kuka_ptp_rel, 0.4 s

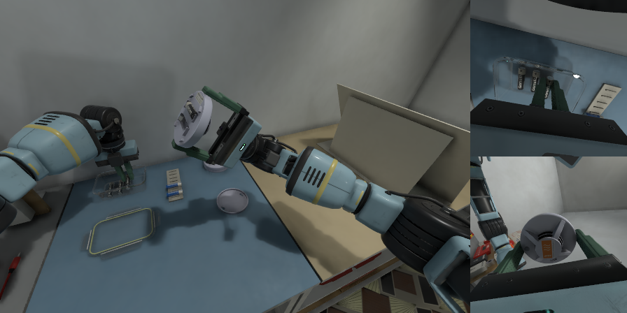R joints 99 16 -74 74 19 63 164, 514 73 320, -31 72 61, 26 -56 79, 99. L joints 110 31 -77 44 -102 91 -147, 672 361 34, -1 1 -100, 36 -93 -1, 13. Torso joints 376. Base. Camera 212 0 471, 79 0 -61, 0 -100 0

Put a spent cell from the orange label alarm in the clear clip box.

R: PTP_REL {A1 0.24, A2 -0.27, A3 -0.14, A4 -0.59, A5 -0.03, A6 0.59, A7 0.49}
R: GRIP(88.9)
L: PTP_REL {A1 -0.73, A2 -0.44, A3 -0.17, A4 -0.79, A5 -0.10, A6 -0.83, A7 -0.29}
L: GRIP(27.6)
